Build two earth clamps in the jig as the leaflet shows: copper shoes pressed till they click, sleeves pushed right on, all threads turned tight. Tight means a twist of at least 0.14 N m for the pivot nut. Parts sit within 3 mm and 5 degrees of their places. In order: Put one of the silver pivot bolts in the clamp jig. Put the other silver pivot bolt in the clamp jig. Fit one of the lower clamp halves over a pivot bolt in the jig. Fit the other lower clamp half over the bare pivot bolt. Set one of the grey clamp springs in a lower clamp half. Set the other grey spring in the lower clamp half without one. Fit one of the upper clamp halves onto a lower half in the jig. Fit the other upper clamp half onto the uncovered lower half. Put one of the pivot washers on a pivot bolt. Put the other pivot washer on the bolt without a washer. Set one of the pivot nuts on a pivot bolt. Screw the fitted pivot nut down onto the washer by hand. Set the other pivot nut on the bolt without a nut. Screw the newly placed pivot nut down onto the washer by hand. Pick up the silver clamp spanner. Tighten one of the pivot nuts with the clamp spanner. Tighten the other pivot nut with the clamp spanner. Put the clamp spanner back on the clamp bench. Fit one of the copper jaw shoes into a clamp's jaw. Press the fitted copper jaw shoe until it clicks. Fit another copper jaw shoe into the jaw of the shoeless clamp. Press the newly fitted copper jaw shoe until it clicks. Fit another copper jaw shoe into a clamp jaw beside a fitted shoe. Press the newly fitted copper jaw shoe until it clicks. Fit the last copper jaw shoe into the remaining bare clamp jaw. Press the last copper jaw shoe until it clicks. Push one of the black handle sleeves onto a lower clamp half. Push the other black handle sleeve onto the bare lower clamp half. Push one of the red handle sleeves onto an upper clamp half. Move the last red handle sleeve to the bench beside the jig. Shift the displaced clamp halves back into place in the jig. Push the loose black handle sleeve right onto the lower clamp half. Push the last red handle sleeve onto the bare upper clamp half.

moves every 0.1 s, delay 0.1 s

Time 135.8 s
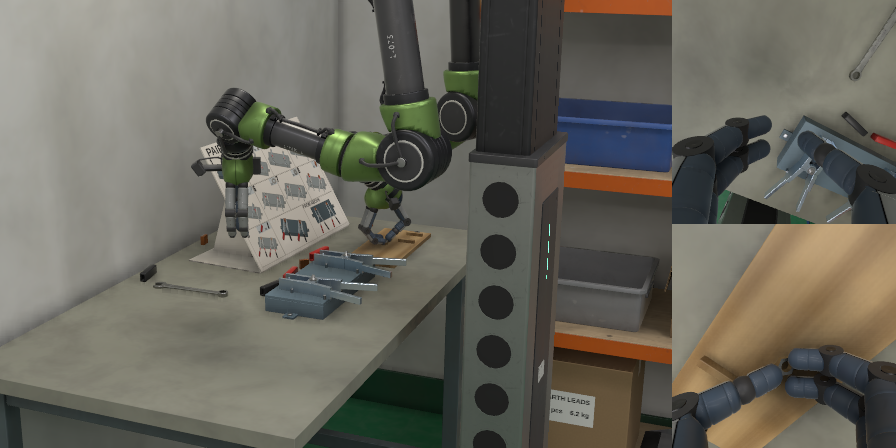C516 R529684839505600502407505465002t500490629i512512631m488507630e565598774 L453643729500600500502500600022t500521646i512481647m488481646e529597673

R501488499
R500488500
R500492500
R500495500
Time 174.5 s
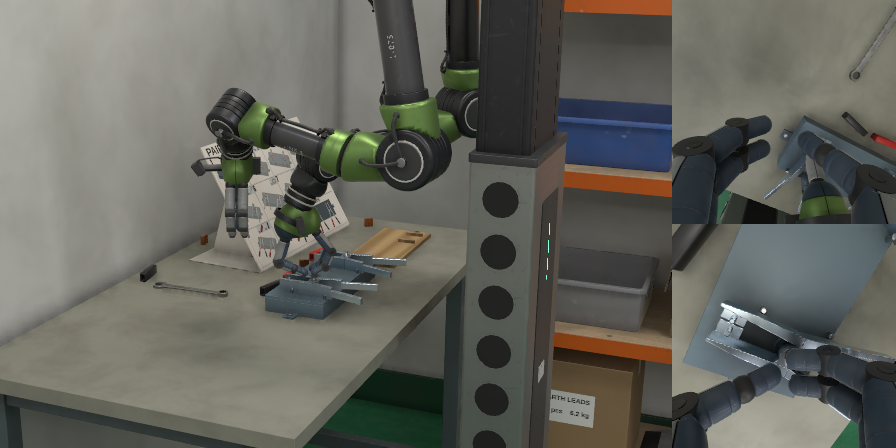C516 R485673744520598503597479515003t500489630i512509629m488510631e565598786 L453643729500600500502500600022t500521646i512481647m488481646e529597673

R502504506500565499500i500501502
R502503506500573500500
R503502506500575500500
R504502506501575500500i500504505
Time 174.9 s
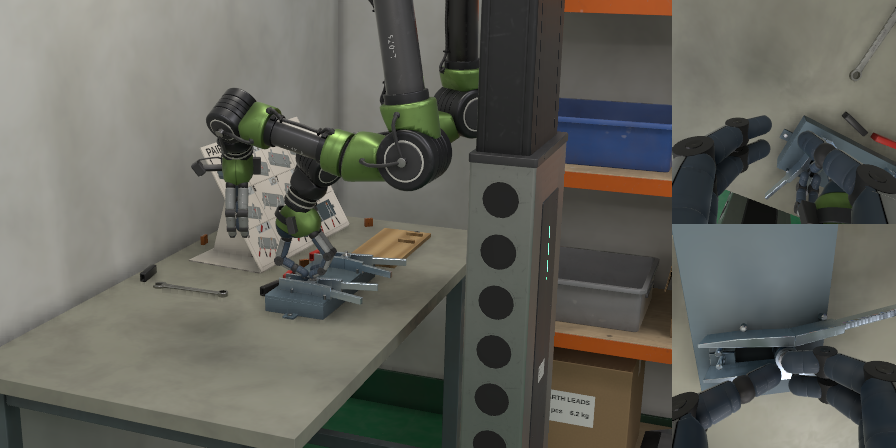C516 R486674745517598487580478443002t500489630i512507627m488510631e563599785 L453643729500600500502500600022t500521646i512481647m488481646e529597673

R506502505501576500500i500505506
R507502504501576500500i500506506
R508502503501576500500
R507503502501575499500i500507506
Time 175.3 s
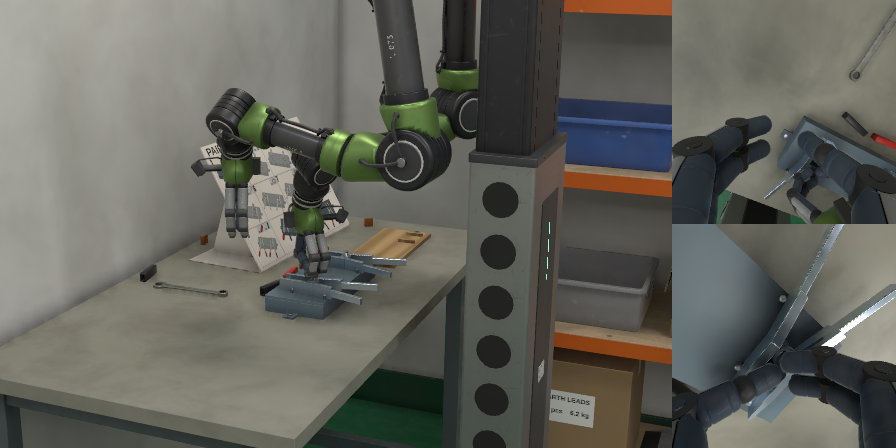C516 R487674746503597478518478404002t500489630i512507627m488510631e561599784 L453643729500600500502500600022t500521646i512481647m488481646e529597673

R507503500501575499500
R507503499502571498500i500507507
R506503500502551498500i500508507
hold
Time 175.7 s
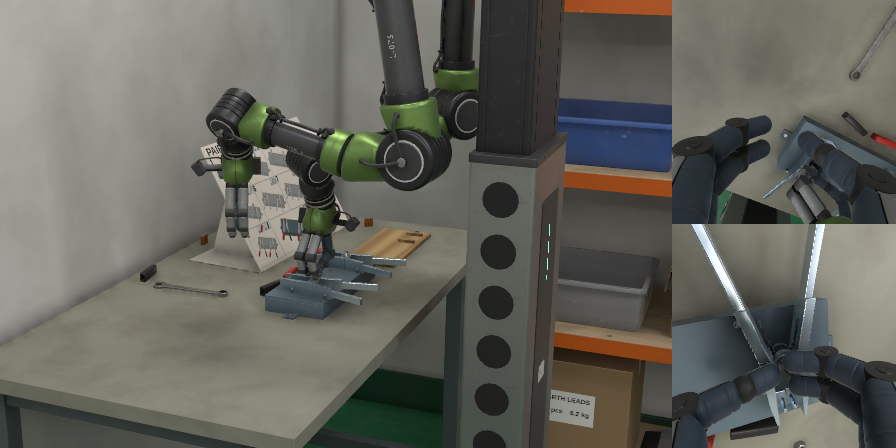C516 R488674745486598482440478423003t500489630i512508628m488510631e559599783 L453643729500600500502500600022t500521646i512481647m488481646e529597673

R502503502501510499500i500508508
Ri500508508
hold
R501503501501501500500i500508508
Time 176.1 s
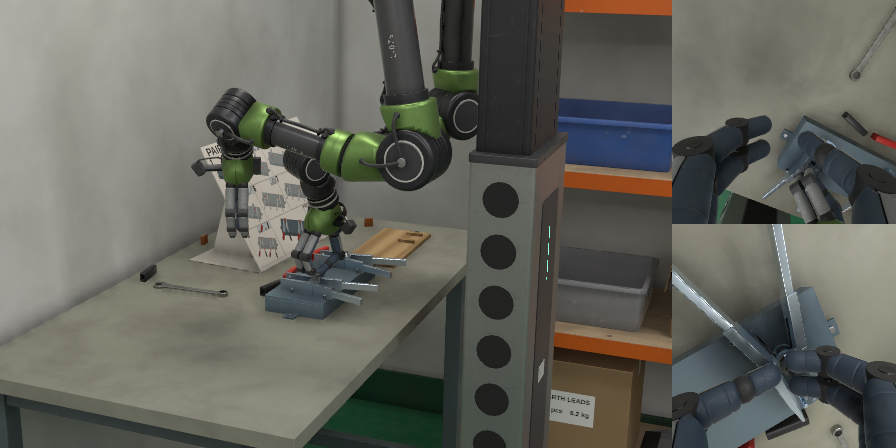C516 R489673745485598485429479432003t500489630i512509629m488510631e559599783 L453643729500600500502500600022t500521646i512481647m488481646e529597673

hold
Ri500509509
hold
hold
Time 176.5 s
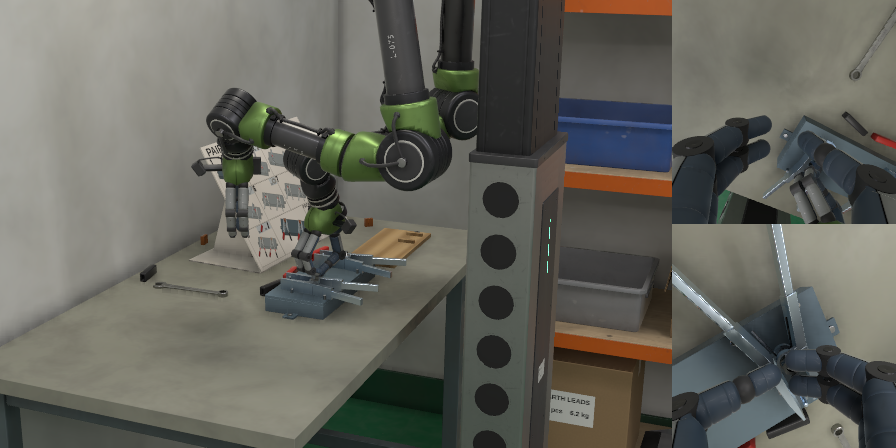C516 R489673745485598485429479433004t500489630i512510630m488510631e559599783 L453643729500600500502500600022t500521646i512481647m488481646e529597673

R500499501
R500495501501497500500
R498495502501476500500
R497498502501453500500i500507506
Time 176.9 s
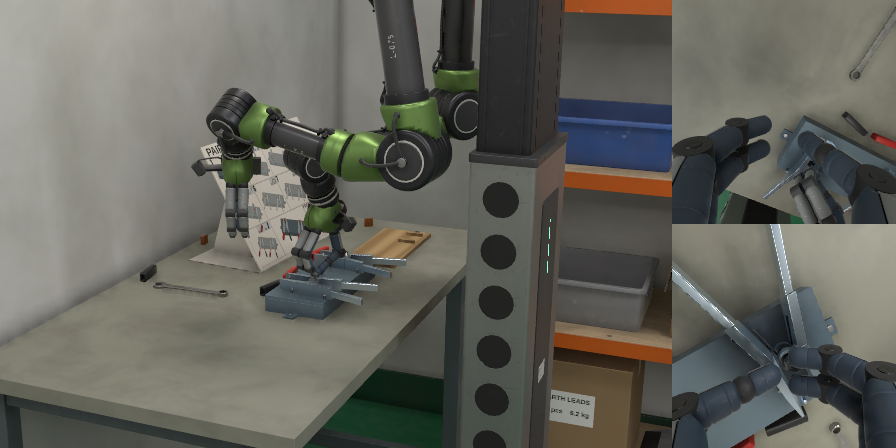C516 R489672745486598484434479428006t500489630i512515636m488510631e559599783 L453643729500600500502500600022t500521646i512481647m488481646e529597673

R496499503501436501500i500506504
R495499502501429501500i500497498
R496499502501426501500i500494495
R496499500501426500500
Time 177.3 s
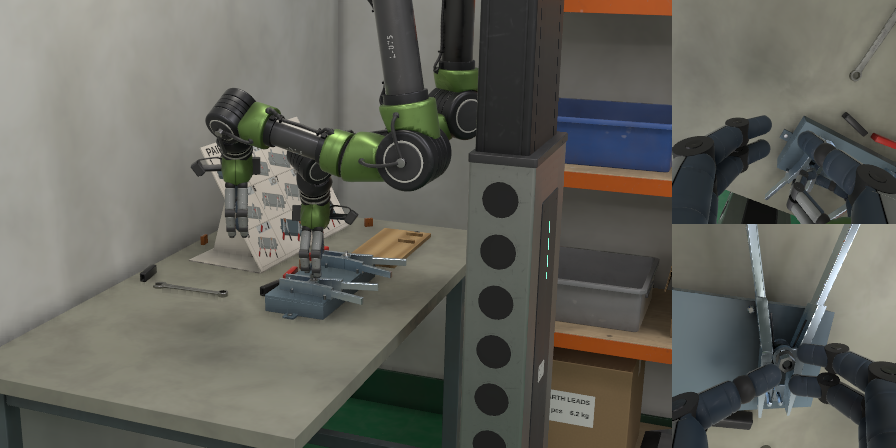C516 R487672746501598478505478403007t500489630i512516636m488510631e560599784 L452643729500600500502500600022t500521646i512481647m488481646e529597673

R496500499501426500500i500495495
R496500497501426501500i500496496
R497500497500426501500
R499499496500426501500
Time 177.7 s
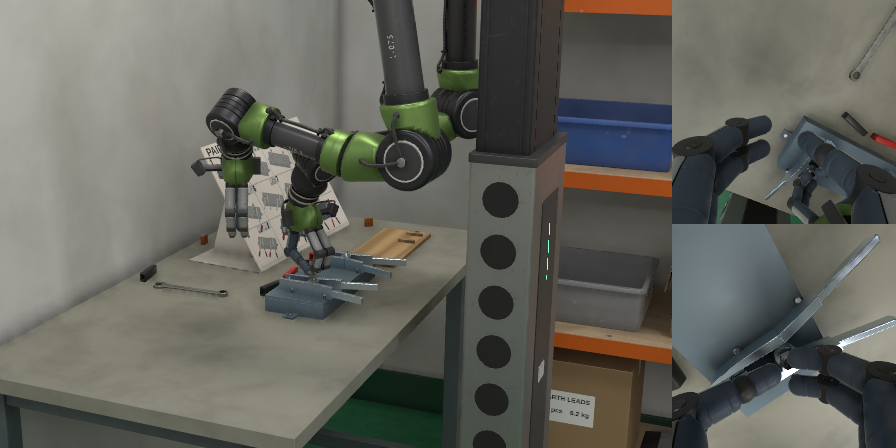C516 R486672745519598489584478450004t500489630i512510631m488510631e563599785 L452643729500600500502500600022t500521646i512481647m488481646e529597673

R499499496500426501500
R500500495500430501500
R499505497500451502500
R500509499500478502500
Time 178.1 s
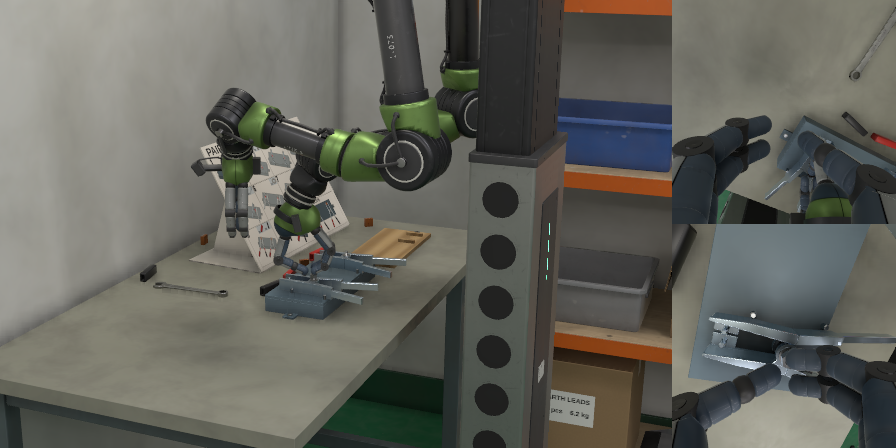C516 R486672744521598503596479515004t500489630i512510631m488510631e565598786 L453643729500600500502500600022t500521646i512481647m488481646e529597673

R501508502500515501500
R502505504500545500500
R502503506500565499500
R502503507500573500500i500502503
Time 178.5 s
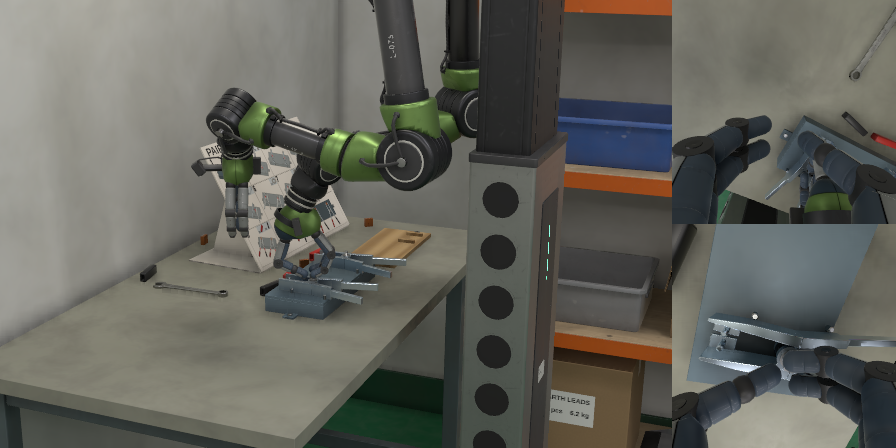C516 R486674744521598496596479482002t500489630i512507627m488510631e564598786 L453643729500600500502500600022t500521646i512481647m488481646e529597673

R503502507500575500500
R504502506501575501500i500504504
R505502505501576500500
R506502504501576500500i500505505
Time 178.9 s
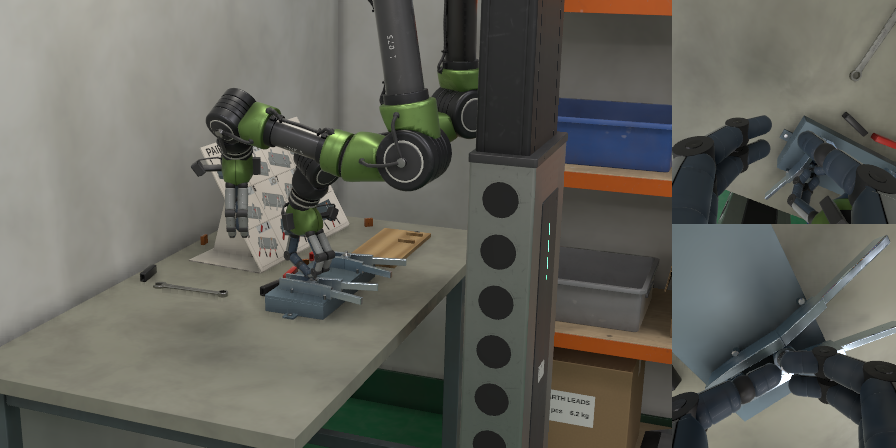C516 R486674746508598479539478410002t500489630i512507627m488510631e562599785 L453643729500600500502500600022t500521646i512481647m488481646e529597673

R507502503501576499500i500506505
R508502501501575499500i500506506
R508502500501575499500i500507506
R507503499502571499500
